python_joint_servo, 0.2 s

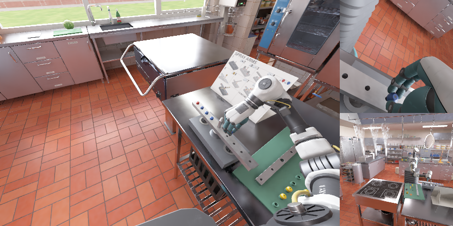R joints 18 59 76 -86 107 84, 366 -405 135, 0 0 -100, -5 100 0, 9, tips 15 36 124, 24 60 125, 6 60 125, -10 42 56, -22 42 51. Torso joints 435. Base. Head -17 44. Camera 71 -30 622, 69 -21 -69, -29 -96 0
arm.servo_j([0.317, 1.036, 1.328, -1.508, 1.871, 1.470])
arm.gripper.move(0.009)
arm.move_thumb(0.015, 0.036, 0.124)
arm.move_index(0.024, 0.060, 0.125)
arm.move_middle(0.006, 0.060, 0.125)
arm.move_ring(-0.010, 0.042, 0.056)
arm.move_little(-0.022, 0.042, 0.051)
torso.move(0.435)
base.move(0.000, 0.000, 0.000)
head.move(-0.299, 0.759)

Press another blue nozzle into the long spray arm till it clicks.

arm.servo_j([0.322, 1.010, 1.333, -1.531, 1.881, 1.461])
arm.gripper.move(0.000)
arm.move_thumb(0.018, 0.057, 0.116)
arm.move_index(0.022, 0.050, 0.122)
arm.move_middle(0.006, 0.049, 0.120)
arm.move_little(-0.021, 0.041, 0.051)
head.move(-0.298, 0.758)
